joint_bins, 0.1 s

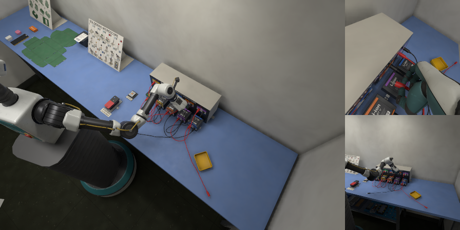R joints 19 51 76 20 -88 95, 425 -659 151, 26 11 -96, -21 -96 -17, 1, tips 18 35 105, 19 56 107, 6 45 63, -10 43 56, -22 42 51. Torso joints 442. Base. Camera -210 -829 1207, 46 17 -87, 30 -95 -3

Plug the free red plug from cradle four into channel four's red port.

127 117 122 97 136 138 0 128 128 128 128 128 128 128 128 128 128 128 128 128 128 128 128 128 128 128
